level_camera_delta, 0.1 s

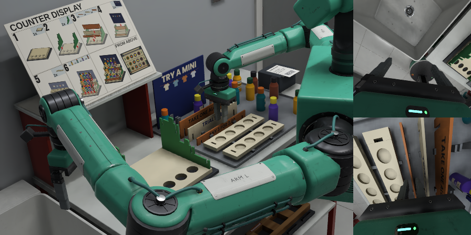R 91 882 1655, 1 100 0, -71 1 70, 20. L -283 679 980, 0 100 0, 32 0 95, 110. Base. Camera 939, -4 46 89, 100 8 0

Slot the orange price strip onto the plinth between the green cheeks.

R500513498 L500500500 B500500500
